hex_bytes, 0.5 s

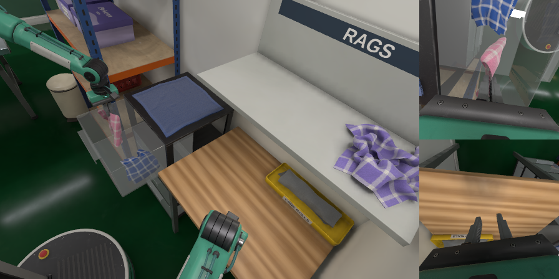R 118 660 221, 24 91 35, -83 1 56, 32. L -382 690 714, 0 100 -1, -77 -1 -64, 3. Base. Camera 1575, 7 76 65, 100 -9 0

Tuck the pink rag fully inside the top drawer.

800800800800800800B557E47F880B8037DCB08F9A800800800
